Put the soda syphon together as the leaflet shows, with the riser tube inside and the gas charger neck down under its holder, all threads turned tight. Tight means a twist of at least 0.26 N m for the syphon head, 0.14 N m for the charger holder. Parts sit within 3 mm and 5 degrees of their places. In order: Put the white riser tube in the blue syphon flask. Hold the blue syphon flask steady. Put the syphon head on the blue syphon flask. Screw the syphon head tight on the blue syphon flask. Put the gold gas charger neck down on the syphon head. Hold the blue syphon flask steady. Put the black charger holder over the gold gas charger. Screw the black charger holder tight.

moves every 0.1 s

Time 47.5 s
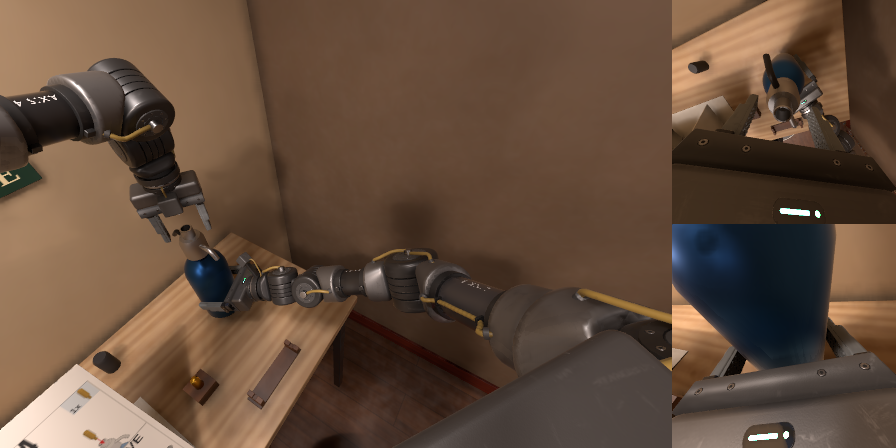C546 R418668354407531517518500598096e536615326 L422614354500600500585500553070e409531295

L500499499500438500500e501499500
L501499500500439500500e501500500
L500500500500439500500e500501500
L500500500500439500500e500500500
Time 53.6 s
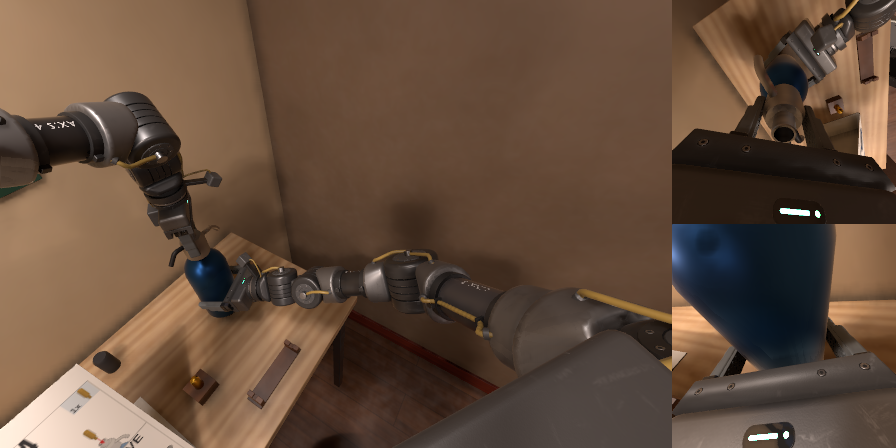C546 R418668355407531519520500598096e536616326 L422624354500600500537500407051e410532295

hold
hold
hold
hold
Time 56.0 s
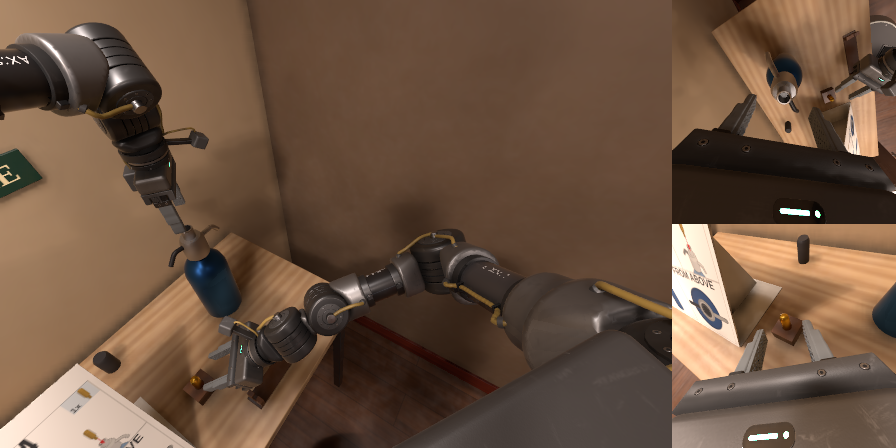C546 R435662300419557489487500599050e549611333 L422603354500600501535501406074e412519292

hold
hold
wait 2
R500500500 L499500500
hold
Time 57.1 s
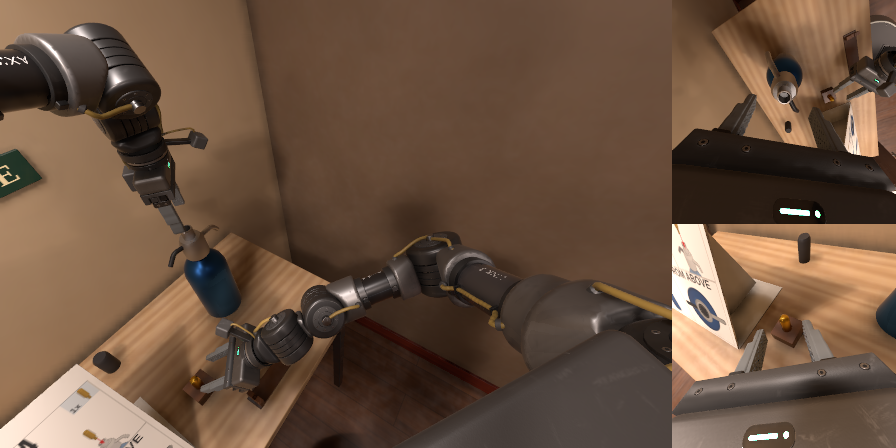C546 R432665300419557489487500599050e546612331 L422603354500600501535501406074e411519292

R480519497
R482518497 L500500500
R485516497
R488513499
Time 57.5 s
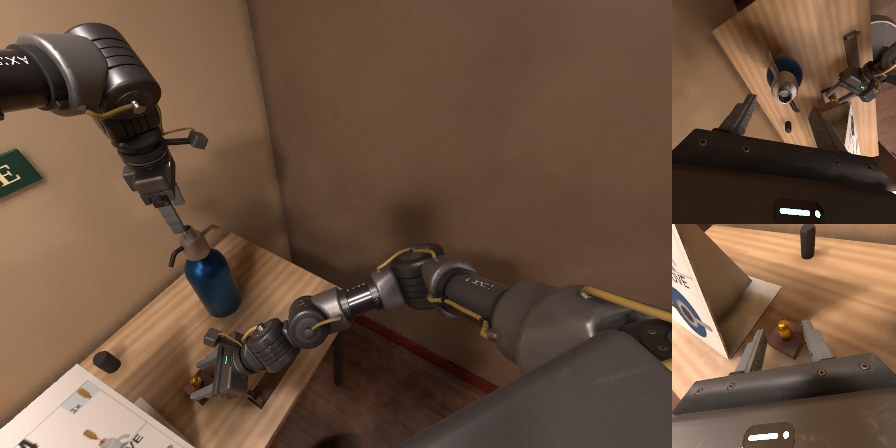C546 R425672299419557488486500599050e540615327 L422603354500600501535501406074e412519292

R490509499501500500460
R493506499501500500460
R497502500500500500460
R500500500500500500460
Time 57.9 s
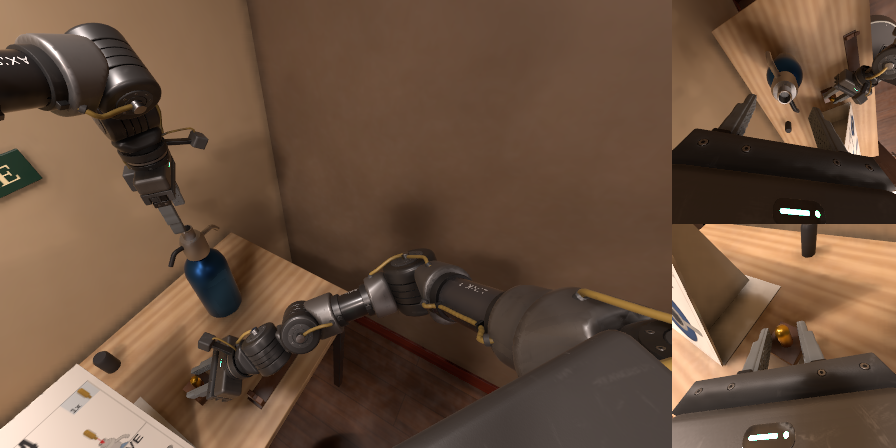C546 R422675299419557489486500599036e537616325 L422603354500600501535501406074e412519292

R501499500500500500471
hold
hold
hold
R500489500 L492500495
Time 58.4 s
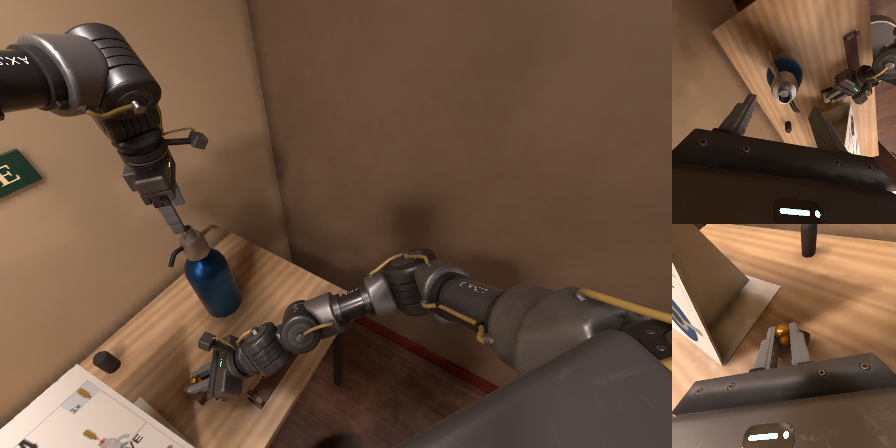C546 R422674299419557489486500599017e537616325 L422603354500600501535501406074e412519292

R500477500 L482500491
R500467501500501500500 L468501486
R500462504500502499500 L458501482
R503453514500503499500 L454501481
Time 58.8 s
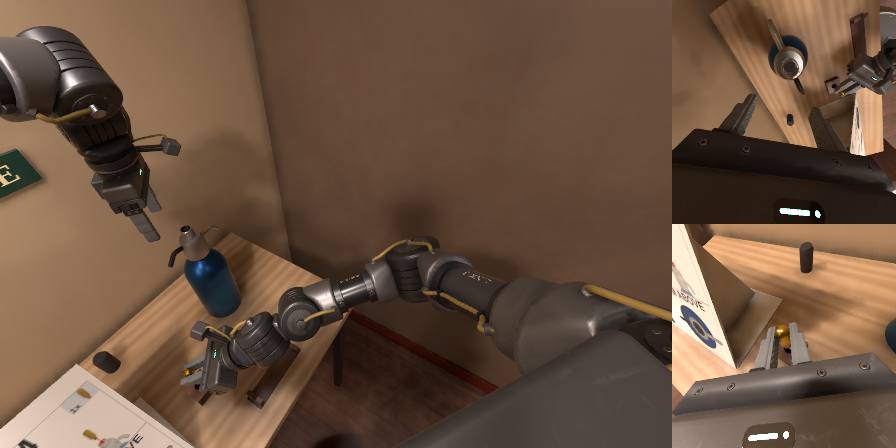C546 R422664299419558490487500599017e537612329 L412603349500600501535501406074e402517288

R505445526500505499500 L457499482
R507440535500506500500 L466499486
R508439541500507500500e507455528 L476498490
R506439543500507500500 L488499495
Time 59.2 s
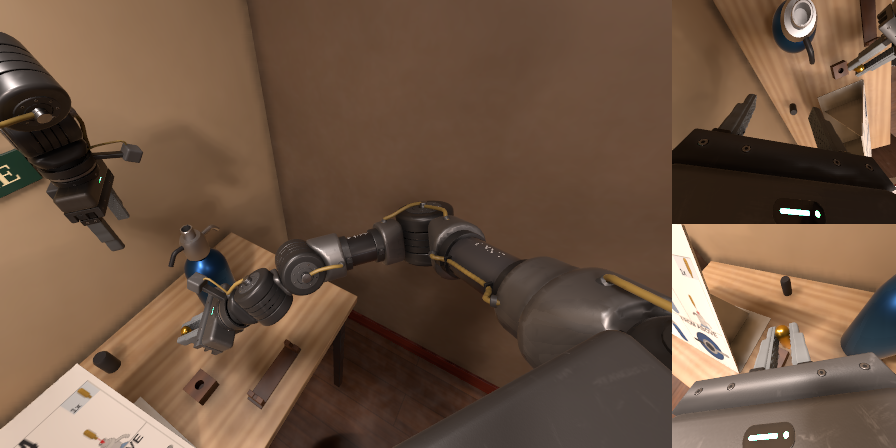C546 R425639313419558497496500600017e540598339 L397603344500600501535501406074e393516282

R503439543500507499500
R500438543500507499500
R497439544500508500500
R494441545500508500500
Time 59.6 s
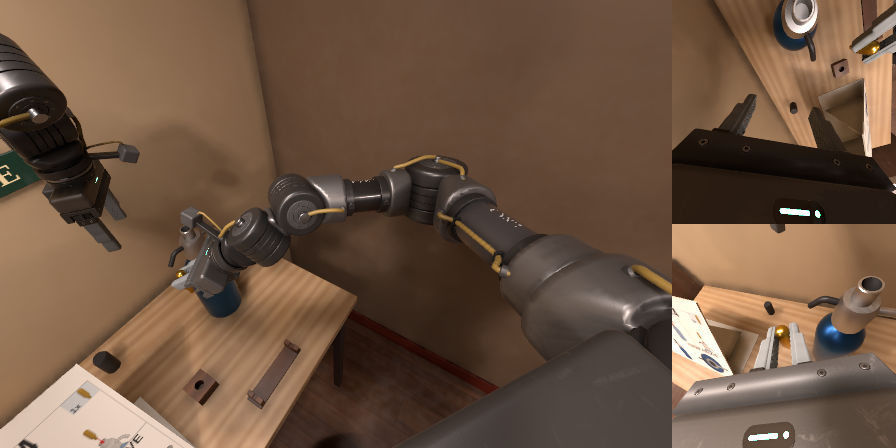C546 R425616330419558505506500600017e541580347 L397603343500600501535501406074e392516281

R492442547500507501500
R490448547500506500500
R489455547500506501500
R490470540500506501500
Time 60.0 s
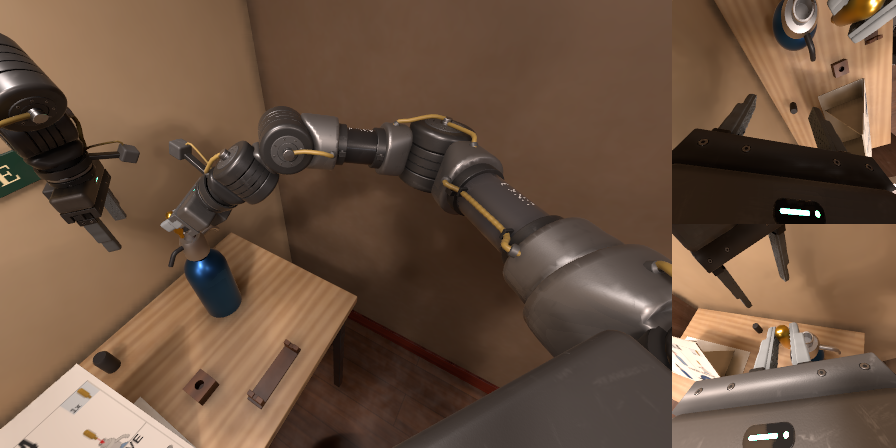C546 R422598346419558510513500599017e539564350 L397603343500600501535501406074e392516282

R493486530501505501500
R496503517
R498512508
R500513501
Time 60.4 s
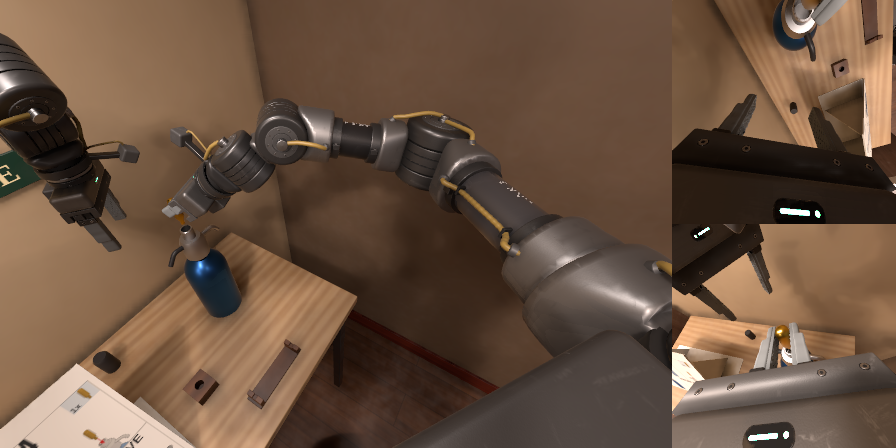C546 R420598354419557514517500598017e537563350 L397603343500600501535501406074e392516281

hold
hold
hold
R500504500
R499509500499501499500
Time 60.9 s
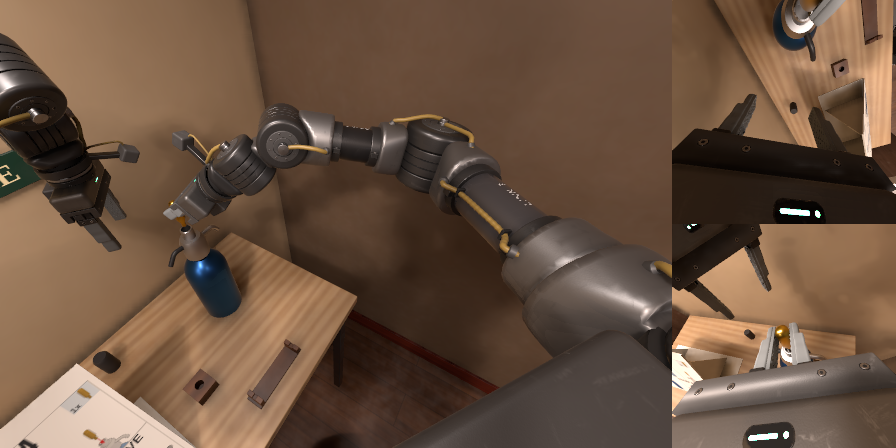C546 R420598354419557514517500598017e538564350 L397603343500600501535501406074e392516282

R499512500
R499511499
R500511499
R501511499
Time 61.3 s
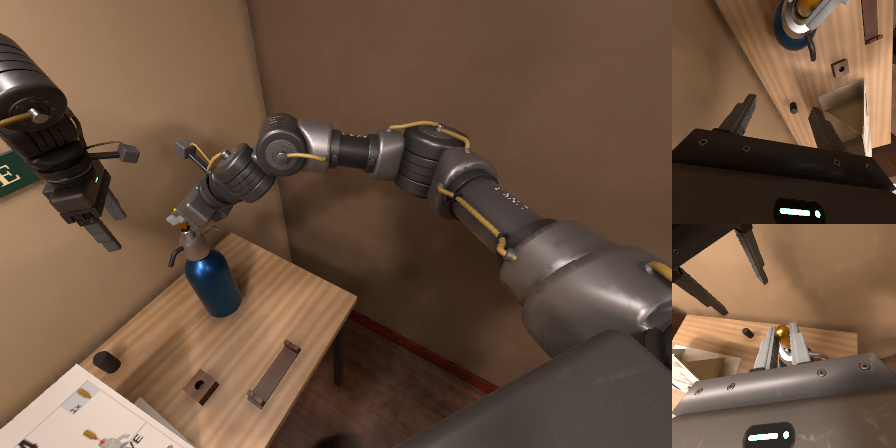C546 R419603354420558515518500598017e537567349 L397603343500600501535501406074e392516281

R501511500
R500510500
R500507500
hold
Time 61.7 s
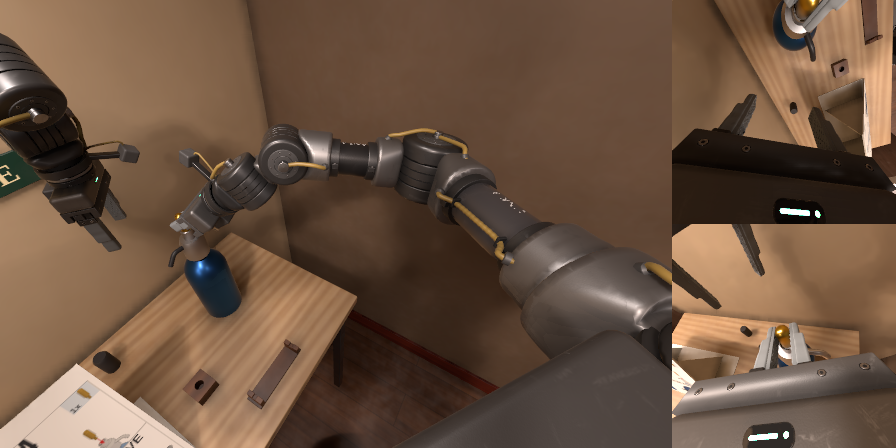C546 R419607354420558515518500598017e537570349 L397603343500600501535501406074e392516281

hold
R500500500500500500529
hold
R500500500
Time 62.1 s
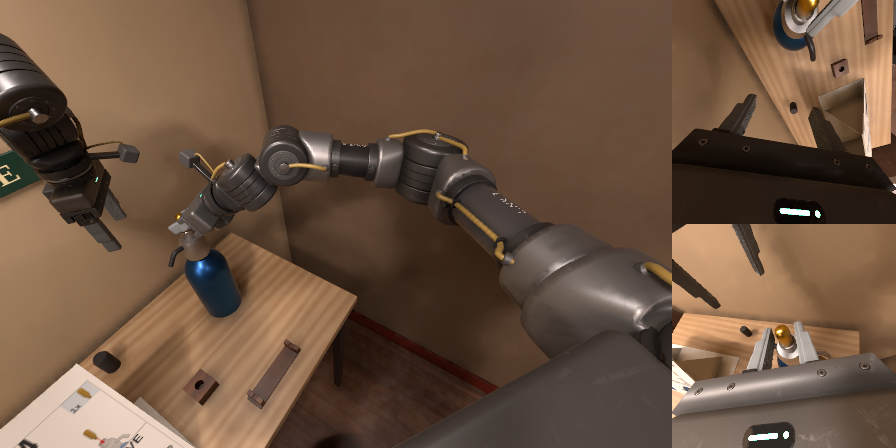C546 R419607354420558515518500598036e538570349 L397603343500600501535501406074e392516282

hold
R501498499 L500500499500498500500
R507488498 L500504496500490500500
R513477498 L499510492500480500500
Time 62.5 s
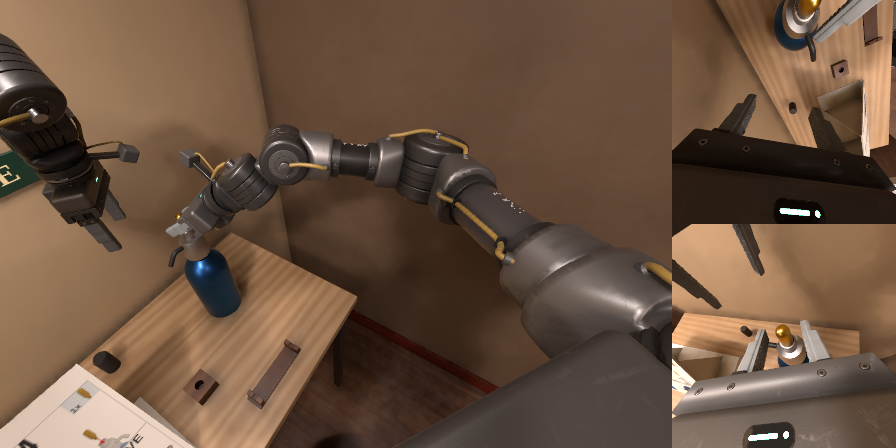C546 R420606354420558515518501598046e538569349 L397603343500600501539501408074e392516281

R518469497 L499516487499469500500
R519471496 L498519484499461500486
R518483497500500502500 L497521482500457500500
R517499498501499503540 L497522482500456500500
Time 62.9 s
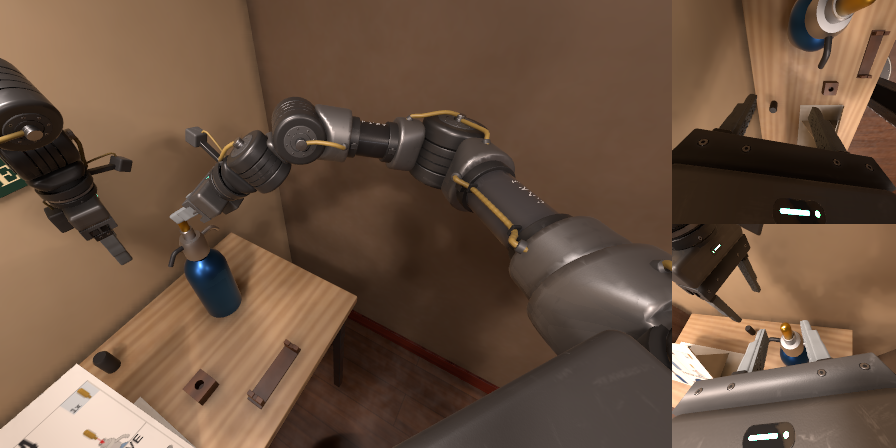C546 R427596353419557515518500598046e544563351 L396610338500600500576500436066e384522279

R518520499501500505540 L496523481500455500500
R518534499501500506540 L495524481500454500500
R519551498501500507540 L493524480500454500500
R518559498502500507540e532554486 L492524479500455499500
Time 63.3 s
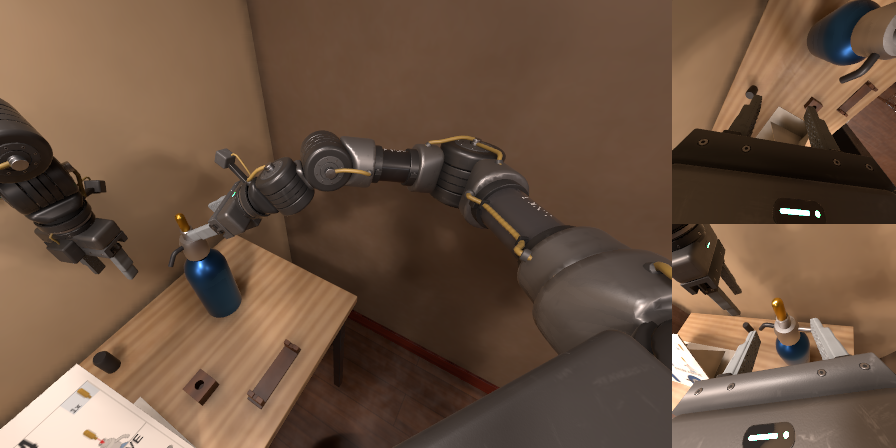C546 R434607352415551516518500598078e555576350 L394619330500600500600500490060e375530275

R517565497502500508532e531556481 L490525478500455499500
R514565497502500509500 L488526479500455500500e482515486
R512567496501500509500 L486527479500455500500e484514486
R510567496501500509500 L485527480500455500500e484515485
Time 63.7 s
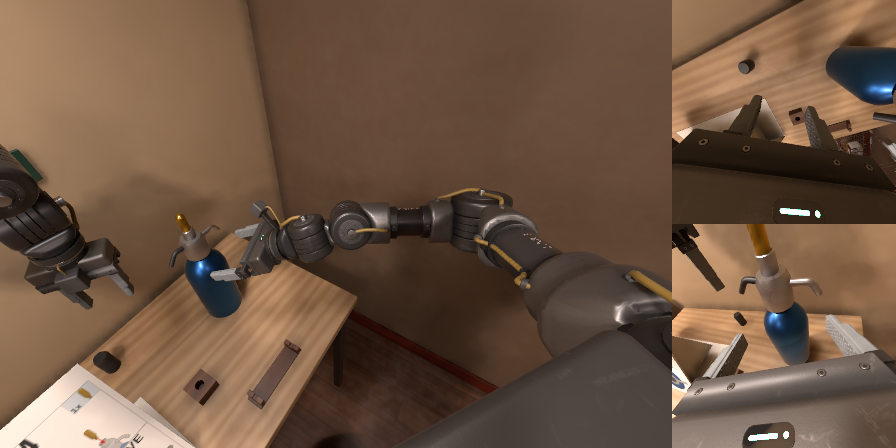C546 R439632351411542516518500598110e565597342 L390629322500600501588500548060e368537270

R506562497501500508500 L483529481500455500500
R500554498502500508500 L480529482500455500500
R493540500 L477531484500455499500
R490526501501500503500 L476533485500456499500
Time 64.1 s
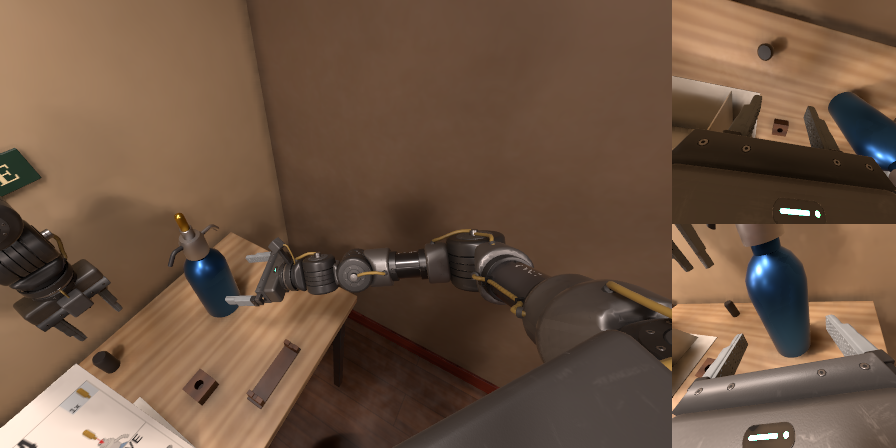C546 R440653350407533517518500598110e565611332 L382640315500600501546499589060e362546263

R491511501 L473536488500456500500
L473537490500458500500
L473538494500461500500
L475537496500467500500
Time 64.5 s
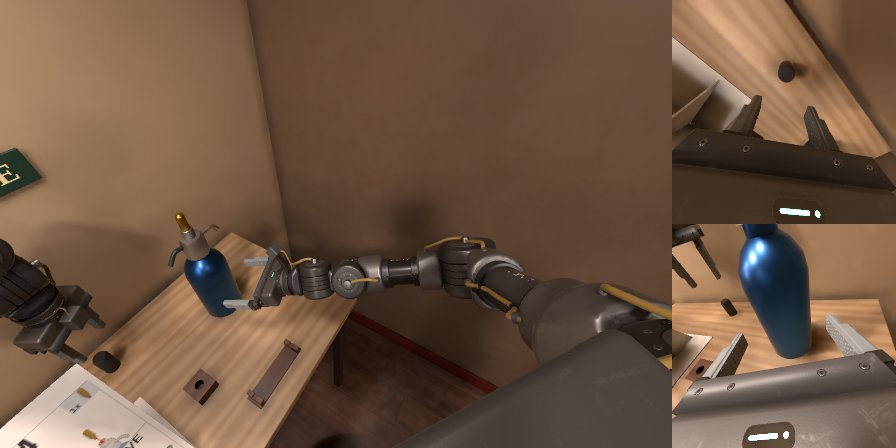C546 R438656351407531517518500598110e562613331 L372654311501600500491500600060e358557259

L482532499500478500500
L489526499500487500500e503513502
L496514500e503505504
L499505500e501502501
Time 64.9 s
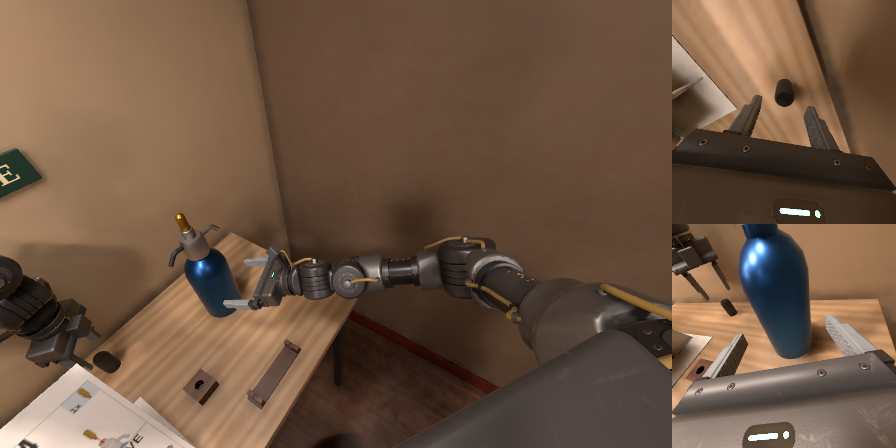C546 R438656351407532517518500598110e562613331 L367665311501600500470500595060e359564259

hold
R500500500
hold
hold
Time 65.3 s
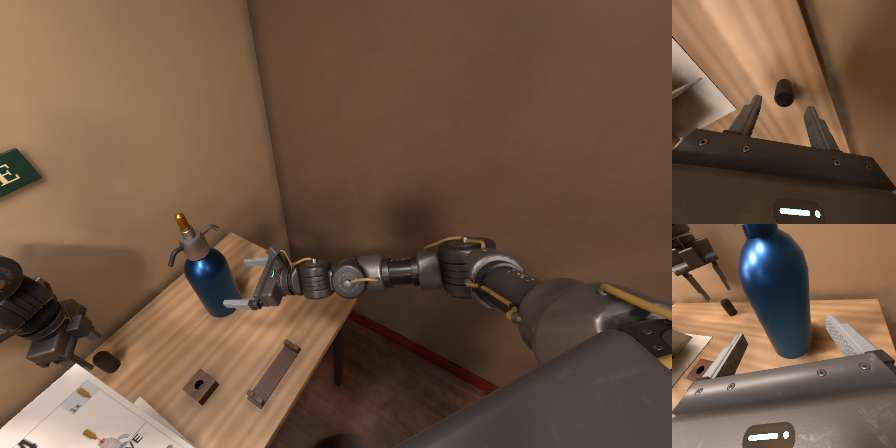C546 R438656351407532517518500598110e562613331 L367664311501600500470500595060e359564259

hold
R500500500 L501500500
R500501500
L501500500
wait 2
